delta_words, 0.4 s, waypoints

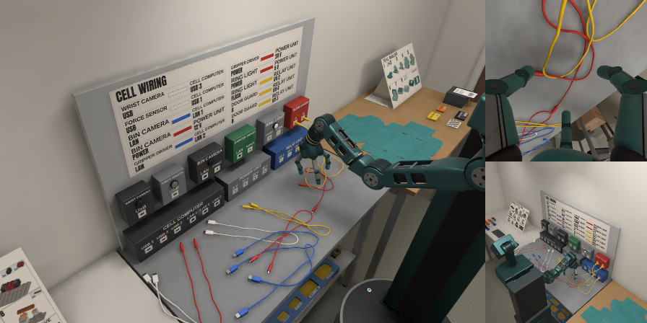R 313 903 1101, 25 96 -14, 83 -29 -48, 111, tips 0 -64 152, 55 32 153, -55 32 152. Base. Camera 976, 1 61 79, 100 -1 0

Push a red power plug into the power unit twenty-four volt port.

R down 7 away 1 tipleft 1 open 9t500496500i504502500m496503500 B500500500
